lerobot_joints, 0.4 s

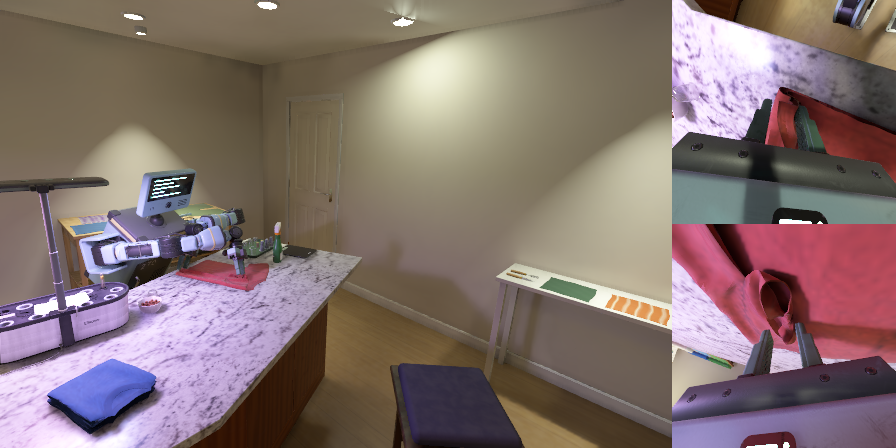R joints 134 -10 -94 55 -113 101 -124, 643 25 36, 44 -38 -81, 0 91 -42, 31. L joints 140 23 -89 127 99 -58 106, 344 -55 35, 1 -50 -87, -1 87 -50, 31. Torso joints 310. Base. Camera 1607 -1334 727, -32 92 -25, 94 34 5
{"right_j1.pos": 134.1, "right_j2.pos": -10.4, "right_j3.pos": -93.6, "right_j4.pos": 55.1, "right_j5.pos": -112.6, "right_j6.pos": 100.7, "right_j7.pos": -124.1, "right_grip.pos": 28, "left_j1.pos": 140.2, "left_j2.pos": 23.1, "left_j3.pos": -89.4, "left_j4.pos": 126.6, "left_j5.pos": 98.6, "left_j6.pos": -57.7, "left_j7.pos": 106.1, "left_grip.pos": 29, "t1.pos": 309.6, "forward.pos": 0.0, "left.pos": 0.0, "turn_left.pos": 0.0}

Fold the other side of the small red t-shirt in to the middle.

{"right_j1.pos": 132.7, "right_j2.pos": -11.0, "right_j3.pos": -90.2, "right_j4.pos": 54.2, "right_j5.pos": -116.0, "right_j6.pos": 102.5, "right_j7.pos": -125.1, "right_grip.pos": 28, "left_j1.pos": 140.6, "left_j2.pos": 23.2, "left_j3.pos": -88.9, "left_j4.pos": 126.4, "left_j5.pos": 99.8, "left_j6.pos": -58.5, "left_j7.pos": 105.7, "left_grip.pos": 29, "t1.pos": 310.0, "forward.pos": -0.1, "left.pos": -0.1, "turn_left.pos": 0.0}
